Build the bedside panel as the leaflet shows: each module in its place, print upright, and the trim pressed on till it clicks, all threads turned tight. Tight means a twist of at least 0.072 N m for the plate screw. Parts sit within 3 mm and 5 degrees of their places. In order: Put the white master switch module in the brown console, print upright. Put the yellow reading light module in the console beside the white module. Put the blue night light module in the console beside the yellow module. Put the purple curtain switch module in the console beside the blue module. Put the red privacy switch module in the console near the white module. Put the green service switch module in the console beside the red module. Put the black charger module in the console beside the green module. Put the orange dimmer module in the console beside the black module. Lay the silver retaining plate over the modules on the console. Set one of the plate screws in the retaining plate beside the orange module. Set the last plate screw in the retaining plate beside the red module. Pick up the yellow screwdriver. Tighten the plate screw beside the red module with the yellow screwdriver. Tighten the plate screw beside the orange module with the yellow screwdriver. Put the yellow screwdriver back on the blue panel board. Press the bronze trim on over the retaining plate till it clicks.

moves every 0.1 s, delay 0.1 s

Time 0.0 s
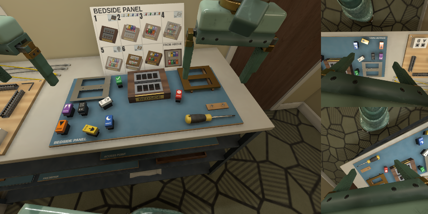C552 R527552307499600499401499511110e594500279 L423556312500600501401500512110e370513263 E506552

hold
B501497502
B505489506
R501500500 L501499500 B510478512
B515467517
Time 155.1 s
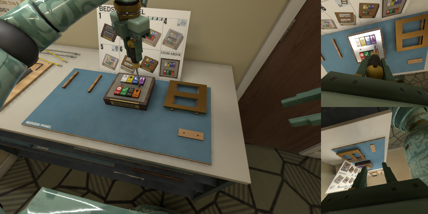C552 R571568295431571515478500402043e632558225 L478570356499600501580502440033e422538317 E512552

L500494499499497499500
L500493499499477499500
L500496499500455499500
L500499500500445500500
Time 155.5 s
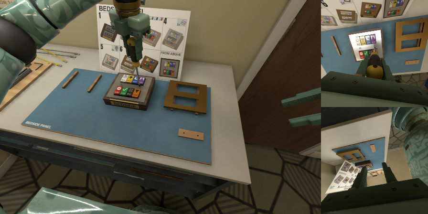C552 R571568295431571515479500402043e632558224 L478568356499600499592500461033e421534317 E512552

L500499500500443500500
L500499500500443500500
L500499499500443500500
L499499499500443500500
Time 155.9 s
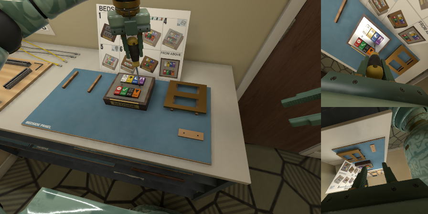C552 R571568295431571515479500402043e632558224 L478569356501600498594500533033e420528316 E512552

L499499500500443500500
L500499500500443500500
L500499500500443500500
L500499500500444500500
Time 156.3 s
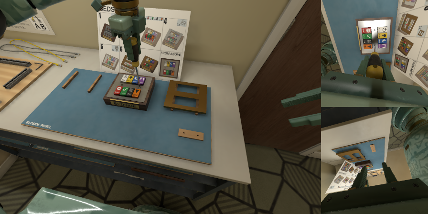C552 R571568295431571515479500402043e632558224 L478569356502600499526500597033e418520314 E512552

L500499500500444500500
L500498499500443500500
L499498499500443500500
L499499500500443500500e504481494
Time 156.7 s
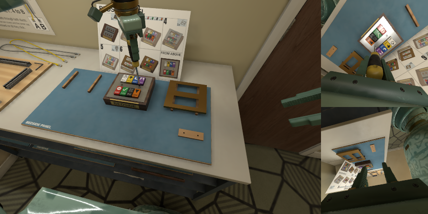C552 R571568295431571515479500402043e632558224 L478568356503600500444501583033e419513312 E512552

L499499500500444500500
L500499500500443500500
L500499500500443500500e503492497
L499499499500443500500e501499500
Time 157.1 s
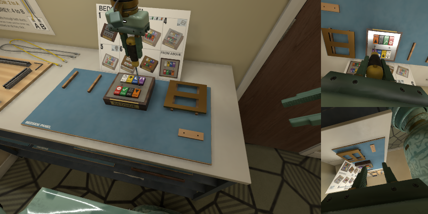C552 R571567294431571515479500402043e632558224 L478568356502600501403501523033e421507310 E512552

L499499499500444500500e500500500
L499500500500443500500e501500500
L500502499501447500500
L500505499501467500500
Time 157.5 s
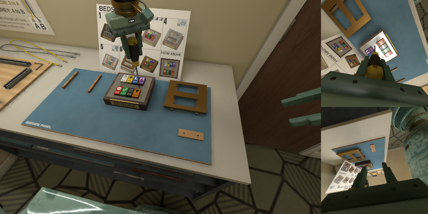C552 R571568295431571515478500402043e633558224 L478569356500600502425501434033e422506310 E512552

L500505500500492500500
L500504499500522500500
L500503499500545500500
L500503500499556500500
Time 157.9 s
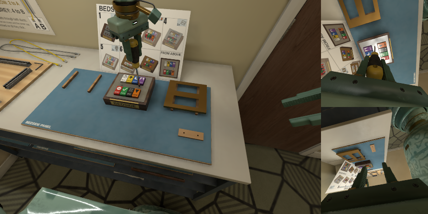C552 R571567295431571515479500402043e632558225 L478570356500600503423502437033e421509311 E512552

L500503500499558500500
L500503500499558500500
L500503499500558499500
L500503499499558499500
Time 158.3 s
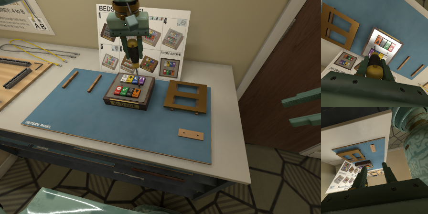C552 R571567295431571515478500402043e632558225 L478570357501600502401501516033e418516313 E512552

L500503499499558500500
L501503499499558500500
L500503499499559500500
L500503499499558499500
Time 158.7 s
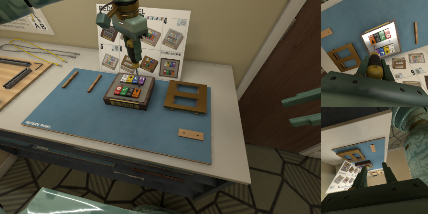C552 R571567294431571515478500402043e632558224 L478570356502600501447500585033e418523314 E512552

L500503499499558499500
L500503499499559499500
L500503499499559500500
L501503498500558500500
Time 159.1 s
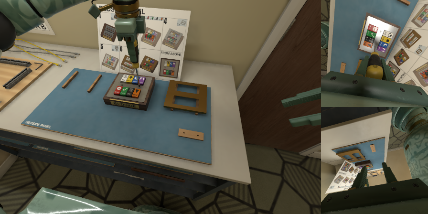C552 R571567294431571515479500402043e632558224 L478570356502600499531500595033e419530316 E512552

L500503498500558499500
L500503499499558499500
L500503499499558499500
L500503499499559500500
